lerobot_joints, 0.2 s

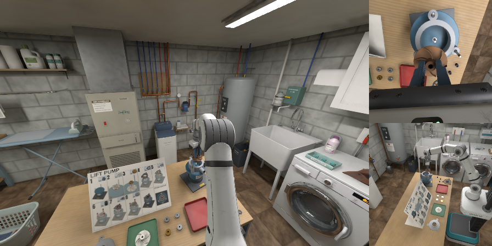R joints 17 33 82 0 65 -30, 634 -177 254, 1 0 -100, 22 -98 0, 21. Torso joints 592. Base. Camera 13 120 780, 87 -29 -39, -32 -95 0
{"j1.pos": 17.3, "j2.pos": 32.5, "j3.pos": 82.3, "j4.pos": 0.3, "j5.pos": 64.8, "j6.pos": -30.2, "grip.pos": 19, "t1.pos": 591.8, "forward.pos": 0.0, "left.pos": 0.0, "turn_left.pos": 0.0}

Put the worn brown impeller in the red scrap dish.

{"j1.pos": 17.5, "j2.pos": 24.4, "j3.pos": 95.7, "j4.pos": 0.3, "j5.pos": 59.9, "j6.pos": -27.8, "grip.pos": 0, "t1.pos": 591.8, "forward.pos": 0.0, "left.pos": 0.1, "turn_left.pos": 0.0}
